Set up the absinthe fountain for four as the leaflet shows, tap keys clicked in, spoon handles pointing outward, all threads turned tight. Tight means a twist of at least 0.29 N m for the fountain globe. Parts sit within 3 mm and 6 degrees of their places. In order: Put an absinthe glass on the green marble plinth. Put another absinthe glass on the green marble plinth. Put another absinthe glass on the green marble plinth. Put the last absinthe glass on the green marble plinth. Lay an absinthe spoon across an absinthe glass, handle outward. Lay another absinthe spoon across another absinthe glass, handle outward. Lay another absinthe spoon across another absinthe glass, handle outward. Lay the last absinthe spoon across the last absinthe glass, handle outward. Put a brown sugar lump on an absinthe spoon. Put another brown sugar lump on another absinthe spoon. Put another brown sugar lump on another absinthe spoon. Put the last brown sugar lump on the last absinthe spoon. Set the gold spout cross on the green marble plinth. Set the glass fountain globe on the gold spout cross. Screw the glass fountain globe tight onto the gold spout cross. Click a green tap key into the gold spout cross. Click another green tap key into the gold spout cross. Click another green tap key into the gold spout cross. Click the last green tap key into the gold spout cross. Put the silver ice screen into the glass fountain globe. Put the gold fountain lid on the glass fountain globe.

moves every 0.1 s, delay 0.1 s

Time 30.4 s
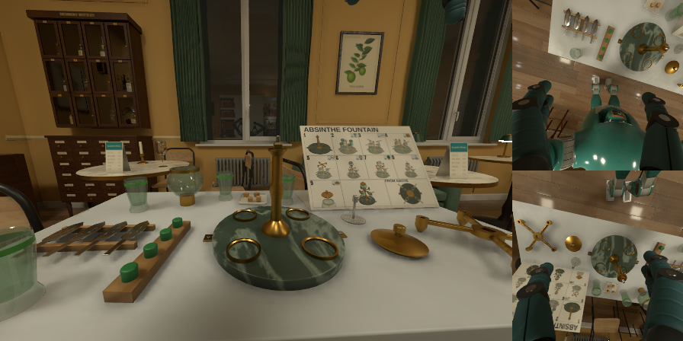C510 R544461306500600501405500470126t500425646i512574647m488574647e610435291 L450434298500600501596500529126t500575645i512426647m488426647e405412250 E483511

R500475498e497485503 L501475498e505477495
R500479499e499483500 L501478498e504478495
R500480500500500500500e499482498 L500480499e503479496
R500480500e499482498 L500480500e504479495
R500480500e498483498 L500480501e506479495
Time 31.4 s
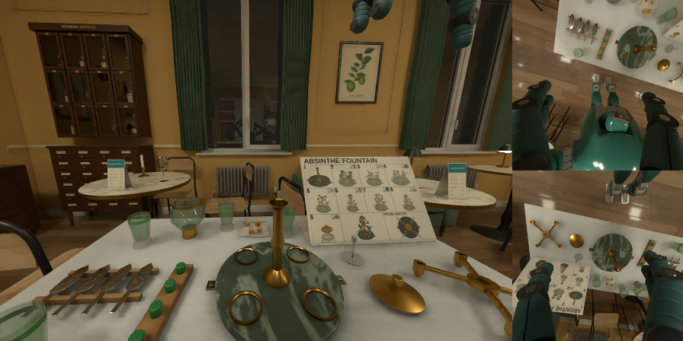C510 R545470304501600499405501470126t500425646i512574647m488574647e608446288 L450444297500600499596500530126t500575645i512426647m488426647e410420245 E483511

hold
hold
L495506498t500495500i500505500m500505500e495498495
L489516499t500488500i500512500m500512500e487500489
L482526499t500488500i500512500m500512500e481501484
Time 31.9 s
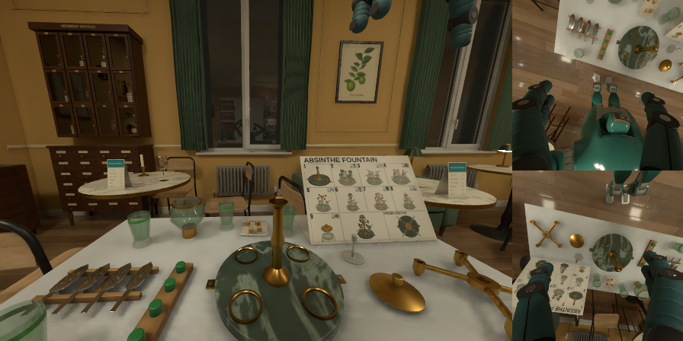C510 R545470304501600500405501470126t500425646i512574647m488574647e608446288 L448446297500600500596500529122t500570646i512431647m488431647e408419242 E483511

L477535499t500490500i500511500m500511500e477506485
L474540498t500493500i500511500m500511500
L474545499t500494500i500511500m500511500
L476548500t500495500i500511500m500511500
L478548500t500494500i500509500m500509500
